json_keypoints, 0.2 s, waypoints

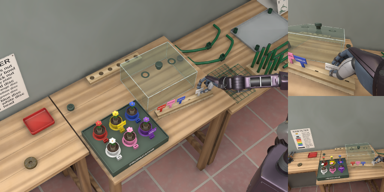R 537 -318 65, 37 45 -81, 85 -51 10, 15, tips 13 25 104, 20 53 105, 6 53 105, -8 34 55, -18 33 50. Base. Camera 143 793 1511, 33 -50 -80, -81 -58 3
{"arm": {"points": [492.8, -372.9, 162.4, 521.8, -309.4, 63.2, 551.9, -327.4, 66.8], "thumb": [12.7, 25.2, 104.4], "index": [19.6, 53.1, 105.5], "middle": [5.8, 53.0, 105.0], "ring": [-8.2, 33.7, 55.3], "little": [-17.5, 33.1, 49.9]}, "base": [0.0, 0.0, 0.000]}

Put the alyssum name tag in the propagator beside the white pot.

{"arm": {"points": [492.6, -371.5, 163.1, 527.6, -312.5, 64.1, 544.7, -322.7, 66.1], "thumb": [12.8, 32.8, 104.4], "index": [19.6, 43.2, 105.6], "middle": [5.3, 44.2, 105.1], "ring": [-8.2, 33.8, 54.4], "little": [-17.3, 33.1, 50.0]}, "base": [0.4, -0.2, 0.000]}
